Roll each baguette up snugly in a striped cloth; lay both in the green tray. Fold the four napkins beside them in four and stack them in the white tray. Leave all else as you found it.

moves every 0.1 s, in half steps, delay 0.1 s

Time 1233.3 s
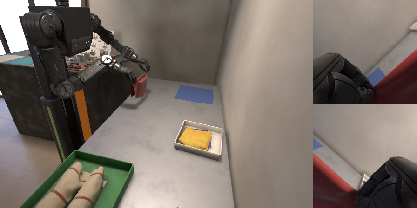C528 R465599502544589488586454476000t513533603i514546605m503543605r489538602l477540592e376594460 L482598554542589484417545533000t513462602i516452605m503454604r489458602l477456592e399551626

B465476480
B474482485
B484489491
hold
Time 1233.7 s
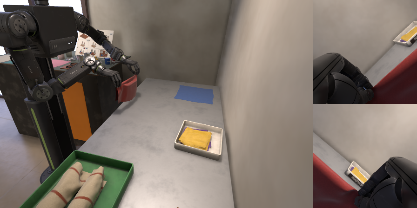C528 R446598488544589485584454471000t513533603i514546605m503543605r489538602l477540592e355594452 L467598539541589481419545538000t513462602i516452605m503454604r489458602l477456592e389551616

hold
B500500500
hold
L493496496
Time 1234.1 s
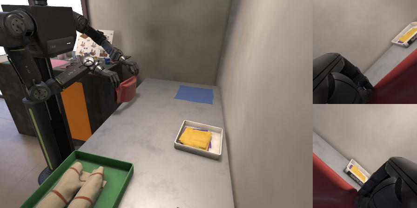C528 R446599488543589485584454470000t513533603i514546605m503543605r489538602l477540592e353594452 L466599538540589481419545538000t513462602i516452605m503454604r489458602l477456592e388551615

R493496491e495500501 L492496490
R499498486500498500500e488500505 L496498486500498500500
R504500474e480500502 L498500476
R503500463501496503500e481502489 L498500464502496501500
